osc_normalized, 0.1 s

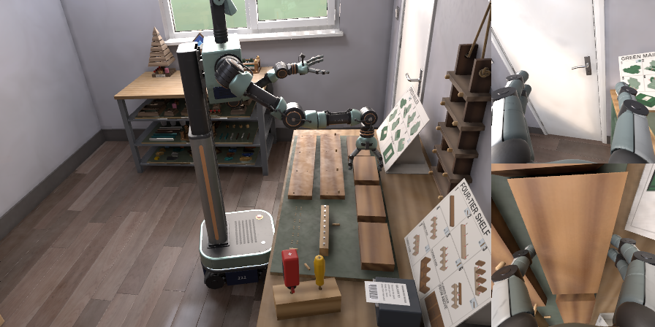R 629 -354 843, -3 -13 -99, 97 -25 0, 109, tips 0 -65 146, 12 62 147, -12 62 147. L 588 269 1132, 100 -3 1, -2 -97 -24, 126, tips 0 75 145, 12 -74 147, -12 -74 147. Base. Camera 89 -1801 1784, 0 86 -51, 99 -6 -10

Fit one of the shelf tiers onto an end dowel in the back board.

[-0.001, -0.001, -0.003, 0.000, 0.000, 0.000, -0.62, 0.000, 0.007, 0.000, 0.000, -0.010, 0.000, 0.000, -0.010, 0.000, 0.000, 0.000, 0.000, 0.000, 0.000, 0.000, -1.00, 0.000, 0.000, 0.000, 0.000, 0.000, 0.000, 0.000, 0.000, 0.000, 0.000, 0.000, 0.000]
